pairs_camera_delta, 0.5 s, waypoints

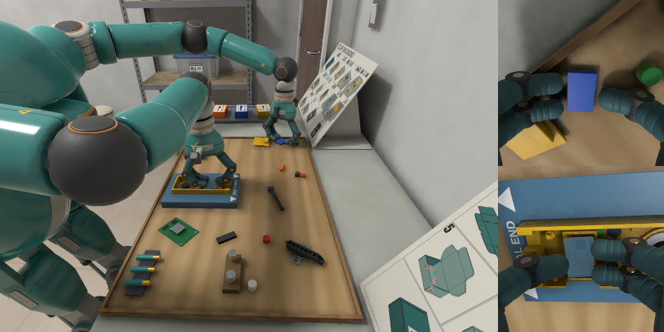R -92 45 665, 8 85 53, -100 5 8, 16, tips 0 -18 129, 12 15 130, -12 15 130. L 109 -80 902, 1 85 53, 74 35 -57, 26, tips 0 22 130, 12 -21 130, -12 -21 130. Base. Camera 430, -2 -84 -54

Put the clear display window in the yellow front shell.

R: position x=+0 y=+3 z=+2 grip=-2 thumb thumb_x=+0 thumb_y=+1 thumb_z=+0 index index_x=+0 index_y=-1 index_z=-1 middle middle_x=+0 middle_y=-1 middle_z=-1 | L: position x=+0 y=+0 z=+0 grip=-9 thumb thumb_x=+0 thumb_y=-5 thumb_z=-1 index index_x=+0 index_y=+5 index_z=+0 middle middle_x=+0 middle_y=+5 middle_z=+0
